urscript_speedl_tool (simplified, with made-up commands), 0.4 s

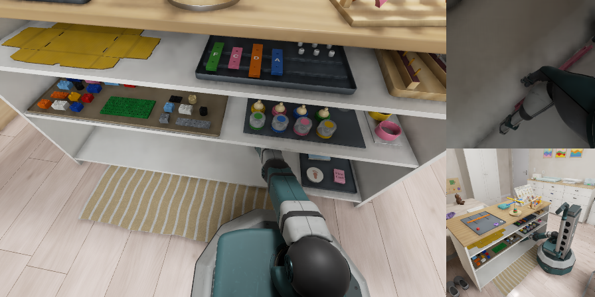R 155 830 859, -59 12 80, 80 -4 60, 96, tips 15 -12 123, 21 106 124, 4 106 125. Base. Head 5 55. Camera 953, 0 82 57, 100 0 0

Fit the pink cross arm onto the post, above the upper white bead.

speedl(in_tool([-0.024, 0.155, -0.114, -0.23, -0.06, -0.03]), a=5)
rq_move(0)
set_thumb([0.000, 0.000, 0.000])
set_index([0.000, 0.000, 0.000])
set_middle([0.000, 0.000, 0.000])
set_base([0.000, 0.000, 0.000])
set_head([0.00, 0.00])
